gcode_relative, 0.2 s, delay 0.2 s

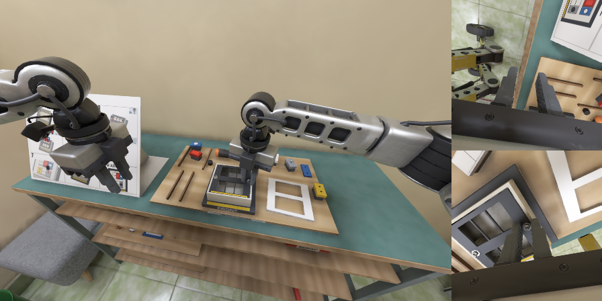R 428 -2 874, 0 1 -100, -32 -95 -1, 15. L 311 288 942, 0 1 -100, 100 -1 0, 28. Base. Camera 125 14 1206, 78 13 -61, 17 -99 0

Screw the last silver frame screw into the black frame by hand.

T1 G91 G1 X0.2 Y0.4 Z0.0 A-0.1 B0.1 C6.8 S0.0
